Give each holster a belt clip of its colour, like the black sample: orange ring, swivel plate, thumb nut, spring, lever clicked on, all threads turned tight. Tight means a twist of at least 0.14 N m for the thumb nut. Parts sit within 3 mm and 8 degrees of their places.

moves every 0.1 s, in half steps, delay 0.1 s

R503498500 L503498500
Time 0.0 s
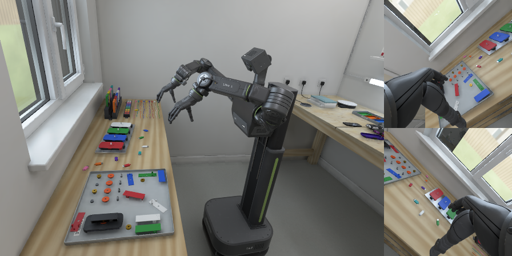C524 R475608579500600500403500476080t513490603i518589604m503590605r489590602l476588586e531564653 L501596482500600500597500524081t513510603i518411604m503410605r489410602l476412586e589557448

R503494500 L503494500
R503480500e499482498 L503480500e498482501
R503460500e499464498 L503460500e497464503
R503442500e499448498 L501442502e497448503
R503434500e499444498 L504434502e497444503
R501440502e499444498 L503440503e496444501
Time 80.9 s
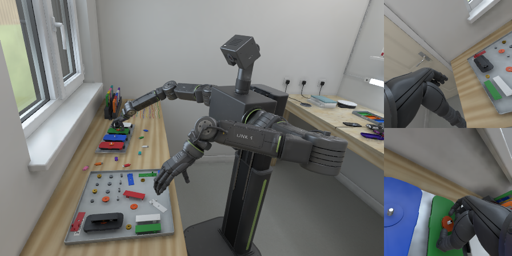C524 R393672596499600500409499541022t514515590i514563591m505537556r492534550l482534546e482594591 L499610388500600500590500543081t513510603i518411604m503410605r489410602l476412586e592565371

Rm500500504
Rr500500502l500500501
Rl500500501
Rl500500501
Rl501499502
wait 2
R503486500499500498500
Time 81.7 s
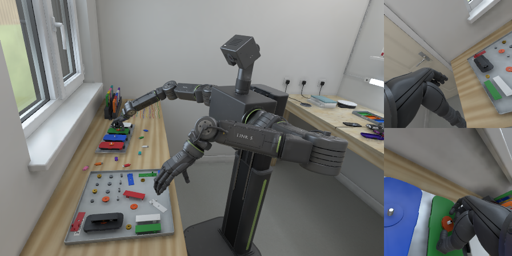C524 R393672596499600500409499541024t513514590i514565591m505537562r492534555l482533550e482594591 L500610388500600500590500543081t513510603i518411604m503410605r489410602l476412586e592565371

R503474497t500498500i499501500
R508452482499496498500
R519438460500492500500
R535436420500484500500
R549444387500478500500
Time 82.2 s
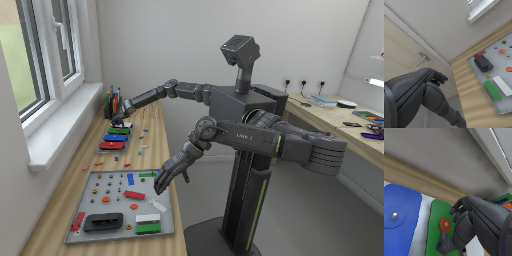C524 R394666594500600500408500539026t513512590i513566591m505537562r492534555l482533550e484591594 L499610388500600500590500543081t513510603i518411604m503410605r489410602l476412586e592565371

R559462363500474500500
R563476352500470500500
R566488349499470498500
R566494346499468498500
R566498346499468498500e479498481
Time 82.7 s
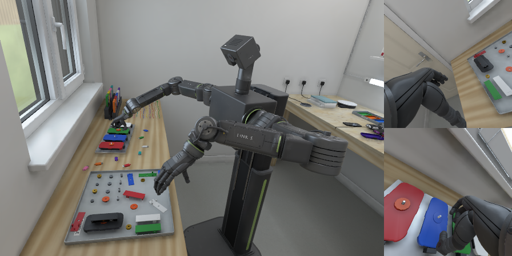C524 R404659568500600500403500523026t513512590i513566591m505537562r492534555l482533550e488588598 L500610388500600500590500543081t513510603i518411604m503410605r489410602l476412586e592565371

R568500345499468498500
R566500346499470498500
R566500346499470498500
R566500349499470498500
R566498349499468498500e452506441
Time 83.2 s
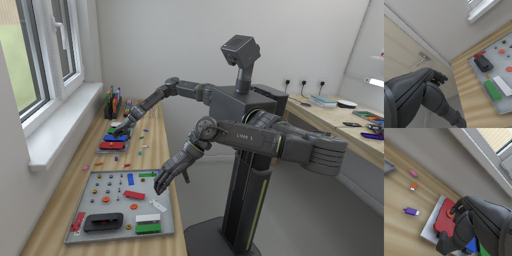C524 R417659536500600500400500501026t513512590i513566591m505537562r492534555l482533550e483588593 L500610388500600500590500543081t513510603i518411604m503410605r489410602l476412586e592565371

R566498349498468501500e450508432
R566498349500470500500e447508419
R566498349500470500500e449512412
R566500349499470498500e450510401
R566500349499470498500
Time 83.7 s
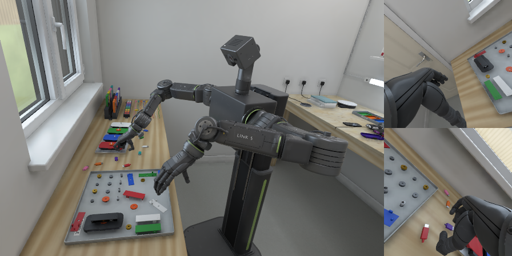C524 R429658505500600501402500480026t513512590i513566591m505537562r492534555l482533550e473590579 L500610388500600500590500543081t513510603i518411604m503410605r489410602l476412586e592565371

R566498349497470500500
R566498349498470501500
R564498350498468501500e474516377
R564500350500470500500e480508372
R564502350499470498500e490512372
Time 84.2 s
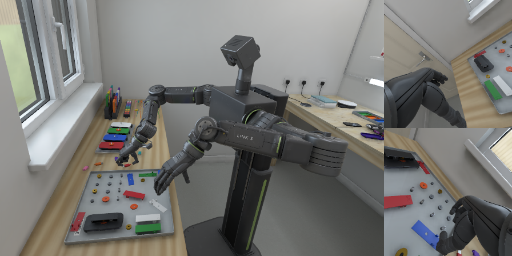C524 R442659473500600500409500459026t513512590i513566591m505537562r492534555l482533550e464594556 L500610388500600500590500543081t513510603i518411604m503410605r489410602l476412586e592565371

R566510352499470498500e500518368
R563520355497470500500e510522370
R557536370498472501500
R550548389498476501500
R536548425498484501500
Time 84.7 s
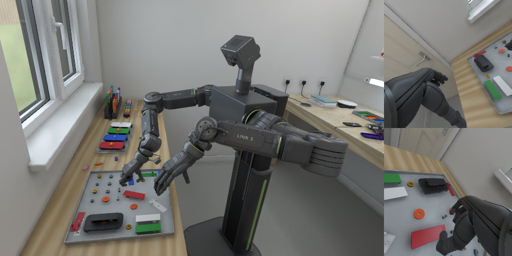C524 R454662443501600501419501441026t513512590i513566591m505537562r492534555l482533550e464597530 L500610388500600500590500543081t513510603i518411604m503410605r489410602l476412586e592565371

R520542459
R508526485
hold
R501504502
hold
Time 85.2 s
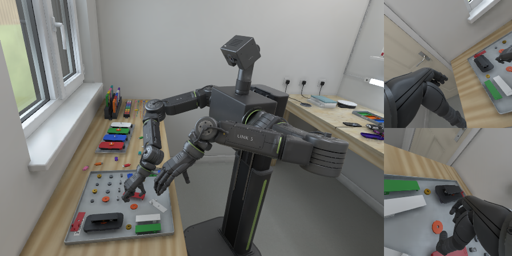C524 R459669432500600500424500436026t513512590i513566591m505537562r492534555l482533550e467602520 L500610388500600500590500543081t513510603i518411604m503410605r489410602l476412586e592565371

hold
hold
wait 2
R498498507
hold
hold
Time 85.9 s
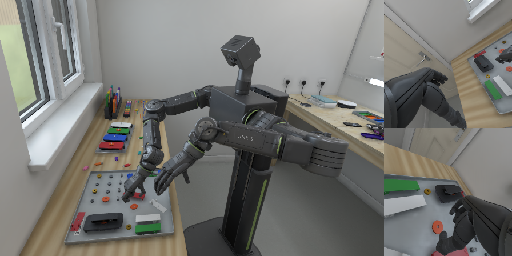C524 R458670433500600500424500436026t513512590i513566591m505537562r492534555l482533550e467603520 L500610388500600500590500543081t513510603i518411604m503410605r489410602l476412586e592565371

hold
hold
R500508503
R500520503
R500536503
R501544502e511522491
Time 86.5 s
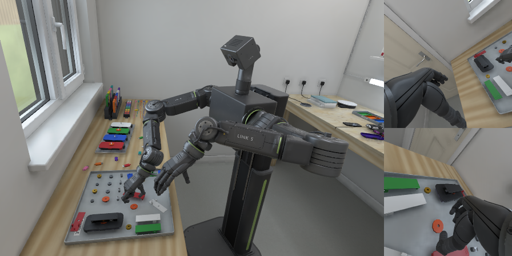C524 R458671433500600500424500436026t513512590i513566591m505537562r492534555l482533550e467603520 L500610388500600500590500543081t513510603i518411604m503410605r489410602l476412586e592565371

R503544503e511522491
R501538502e509518492
R501528504e506514495
R500516503
hold
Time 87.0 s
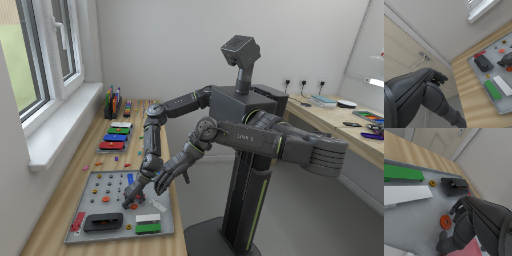C524 R458680433500600500423500436026t513512590i513566591m505537562r492534555l482533550e469607519 L500610388500600500590500543081t513510603i518411604m503410605r489410602l476412586e592565371

R501502502
hold
Rt500502500i500497500
Rt500504500i500495500
Ri501495500
Rt501503500i501495500
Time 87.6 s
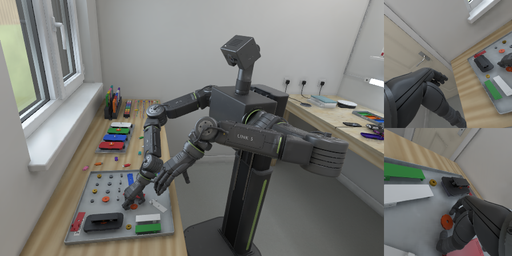C524 R458680433500600500424500436023t513514590i513563591m505537562r492534555l482533550e469608519 L500610388500600500590500543081t513510603i518411604m503410605r489410602l476412586e592565371

Rt501502500i501495500
Rt500502500i500495500
Rt500503500i500495500
Rt500502500i500499500
Ri500498499m500500499r500500499l500500499
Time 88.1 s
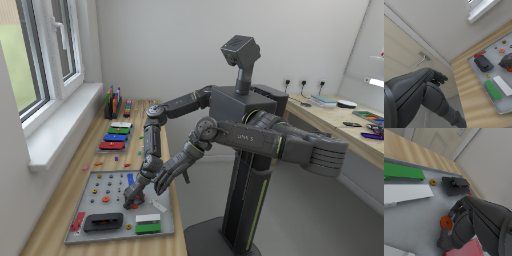C524 R458680433500600500424500436016t514518590i514556592m505537562r492534555l482533550e469608519 L500610388500600500590500543081t513510603i518411604m503410605r489410602l476412586e592565371

Rt500502499i500497498m500500497r500500498l500500498
Rt500503499i501495498r500500497
R500496503m500500497l500500498
R500490503m500500497r500500498l500500498
R500476503r500500498
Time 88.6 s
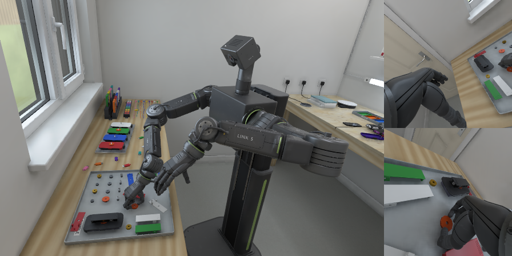C524 R458680433500600500424500436015t514519591i514557591m505537559r492534553l482533548e469608519 L500610388500600500590500543081t513510603i518411604m503410605r489410602l476412586e592565371

R501462502i500496499m500500498r500501498l500501498
R503438503t500501499i500497499l500501499
R503422503
R503416503t500502499i500496499m500500501e485452510
R501422502e487450506
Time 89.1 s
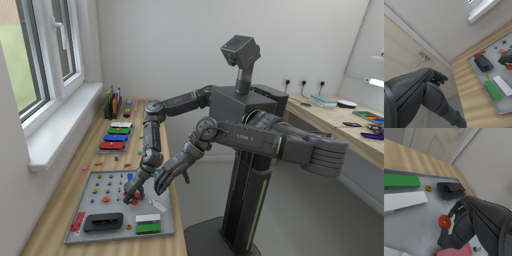C524 R458671433500600500424500436014t514520590i514556591m505537556r492534550l482534546e468604520 L500610388500600500590500543081t513510603i518411604m503410605r489410602l476412586e592565371

R500444503e491466505
Re496482501
hold
hold
hold
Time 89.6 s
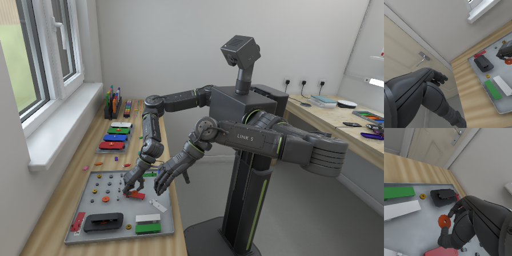C524 R458661433500600500424500436013t514520591i514556592m505537557r492534550l482534546e466597521 L500610388500600500590500543081t513510603i518411604m503410605r489410602l476412586e592565371

B500499500
B498491499
B496478498
B494469498
B495472498
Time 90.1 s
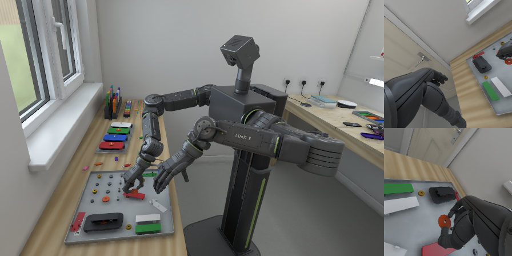C524 R457661438500600501423500436013t514520591i514556592m505537557r492534550l482534546e465597526 L498611392500600501590500543081t513510603i518411604m503410605r489410602l476412586e591565375

B497484498
hold
hold
hold
hold
